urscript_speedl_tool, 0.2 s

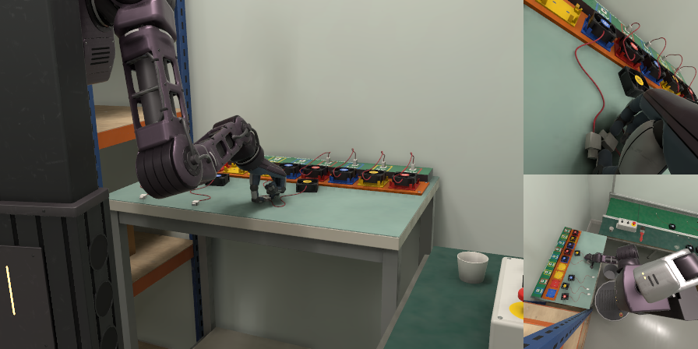R 1 380 1214, 3 100 3, 75 -4 66, 10, tips 14 23 91, 14 55 92, 5 37 63, -8 34 55, -18 33 50. Base. Camera 379, -1 25 97, 100 3 0

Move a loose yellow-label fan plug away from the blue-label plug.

speedl(in_tool([0.003, 0.001, 0.001, 0.00, 0.00, 0.00]), a=5)
rq_move(222)
set_thumb([-0.002, 0.009, -0.003])
set_index([0.000, -0.005, 0.000])
set_middle([0.000, 0.000, 0.000])
set_ring([0.000, 0.000, 0.000])
set_little([0.000, 0.000, 0.000])
set_base([0.000, 0.000, 0.00])
